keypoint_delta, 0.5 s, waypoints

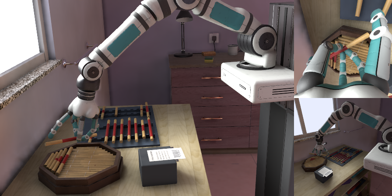R -263 495 1111, -25 97 -1, 66 16 -74, 11, tips 0 -14 146, 96 -31 142, 8 11 146, -8 10 146, -95 -31 142. Base. Camera 588, -1 31 95, 100 4 0

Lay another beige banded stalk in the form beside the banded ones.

R497517450477489480474493517t500504498i500500500m500497499r500497499l500500500
